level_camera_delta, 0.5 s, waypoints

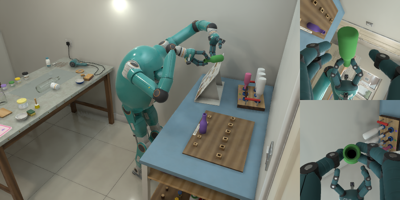R 349 615 1509, 95 29 -4, -26 89 37, 16, tips 0 -15 145, 12 17 146, -12 19 147. L 433 595 1604, 0 40 -92, 26 -88 -39, 66, tips 0 42 145, 12 -41 147, -12 -40 146. Base. Camera 1037, -1 51 86, 100 1 0

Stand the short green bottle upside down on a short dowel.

R500500500500500500485t500521490i500483493m500481493 L500500501500500500501t500500500i500500500m500500500 B501518369
